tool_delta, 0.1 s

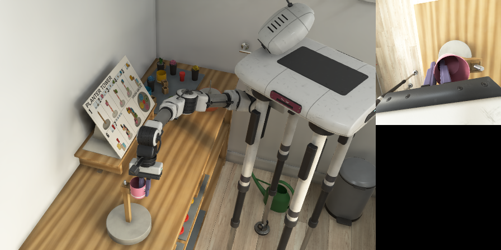R -114 1140 937, -6 95 -31, -98 0 19, 10. Base. Camera 2164, 2 66 75, 100 -4 0

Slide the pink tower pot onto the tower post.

R495502510500500501490
